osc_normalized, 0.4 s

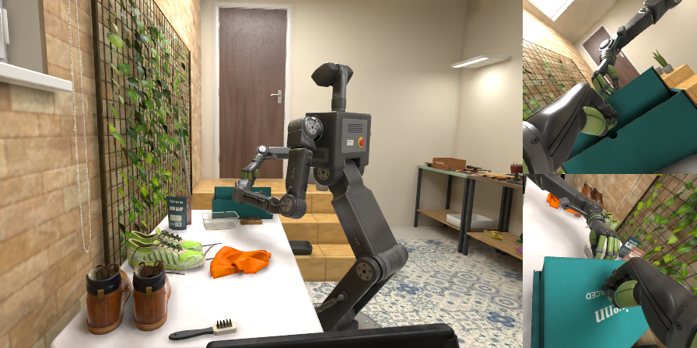R 490 110 163, -9 15 -98, -16 97 17, 0, tips 13 45 122, 22 51 125, 4 51 126, -13 51 121, -28 53 109. L 437 182 137, 56 -54 -63, -45 44 -78, 0, tips 14 -39 124, 22 -48 125, 4 -46 124, -12 -50 121, -28 -53 109. Base. Camera -827 1253 467, 73 -67 -13, -68 -73 2

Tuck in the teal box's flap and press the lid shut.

[0.002, -0.003, -0.004, 0.000, 0.000, 0.000, 1.00, 0.000, 0.000, 0.000, 0.000, 0.000, 0.000, 0.000, 0.000, 0.000, 0.000, 0.000, 0.000, 0.000, 0.000, 0.000, -0.059, 0.048, 0.016, 0.000, 0.000, 0.000, 1.00, 0.000, 0.000, 0.000, 0.000, 0.000, 0.000, 0.000, 0.000, 0.000, 0.000, 0.000, 0.000, 0.000, 0.000, 0.000, 0.000, 0.000, 0.000]
